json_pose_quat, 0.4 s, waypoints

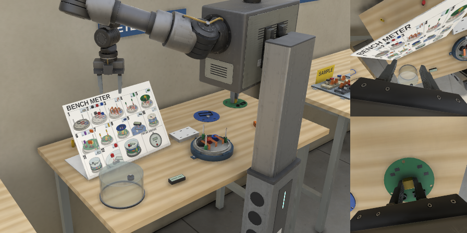R 419 -502 19, -1 0 -100, -3 -100 0, 25. L 431 340 317, 0 0 -100, -71 -71 0, 60. Base. Camera -711 1223 893, 61 -67 -43, -74 -68 1
{"right": {"position": [0.419, -0.502, 0.019], "rotation": [0.001, 1.000, -0.015, -0.004], "gripper": 0.025}, "left": {"position": [0.431, 0.340, 0.317], "rotation": [0.002, -0.924, 0.382, -0.001], "gripper": 0.060}, "base": [0.000, 0.000, 0.000]}

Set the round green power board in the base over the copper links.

{"right": {"position": [0.419, -0.496, 0.035], "gripper": 0.001}, "left": {"position": [0.431, 0.341, 0.317], "rotation": [0.004, -0.923, 0.384, 0.001]}, "base": [0.001, 0.000, -0.001]}
